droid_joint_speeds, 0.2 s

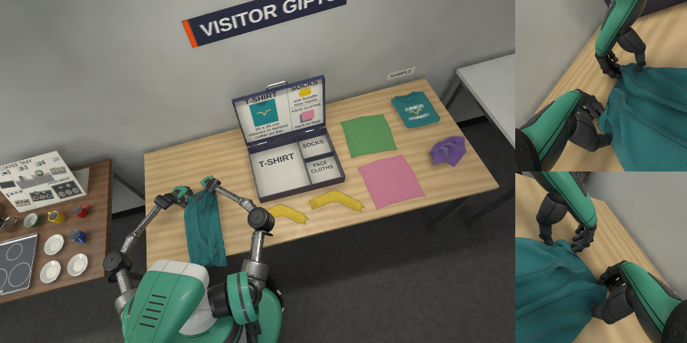R joints 108 28 -108 72 87 -41 20, 687 -76 816, 0 1 -100, 88 48 0, 37, tips 15 21 124, 21 73 125, 4 72 125, -13 72 121, -28 74 109. L joints 94 29 -85 76 70 -52 20, 674 56 816, 0 -1 -100, -86 51 -1, 37, tips 14 -20 125, 21 -72 126, 4 -72 125, -13 -73 122, -28 -75 109. Torso joints 159. Base. Camera -80 -421 2270, 48 4 -87, -21 -97 -16

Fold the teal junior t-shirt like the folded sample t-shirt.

[0.01, 0.03, -0.01, 0.05, -0.03, 0.00, 0.04, 0.68, 0.001, 0.005, 0.001, 0.000, -0.013, 0.000, 0.000, -0.012, 0.000, 0.000, -0.016, 0.000, 0.000, -0.016, 0.000, 0.00, 0.03, 0.00, 0.05, -0.02, -0.01, 0.03, 0.72, 0.004, -0.011, 0.000, 0.000, 0.018, 0.001, 0.000, 0.016, 0.000, 0.000, 0.016, 0.000, 0.000, 0.013, 0.000, 0.000, 0.000, 0.000, 0.00]
